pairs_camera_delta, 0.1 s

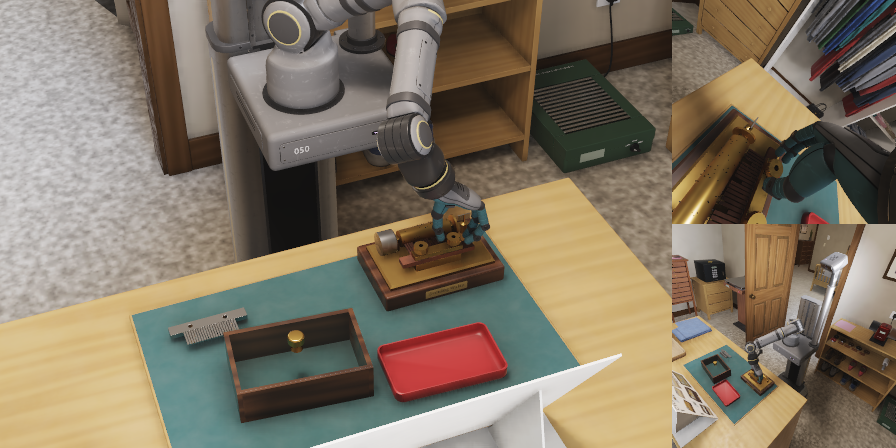R 182 17 1712, -9 77 63, 99 0 15, 29, tips 13 19 104, 20 60 106, 6 60 105. Base. Camera 1221, -3 -76 -65

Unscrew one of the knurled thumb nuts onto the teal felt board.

position x=-1 y=-1 z=+0 rotation rx=+1.5 ry=+29.9 rz=+25.4 thumb thumb_x=+0 thumb_y=+0 thumb_z=+0 index index_x=+0 index_y=+0 index_z=+0 middle middle_x=+0 middle_y=+0 middle_z=+0 | base forward=+0 left=+0 turn_left=+0.0
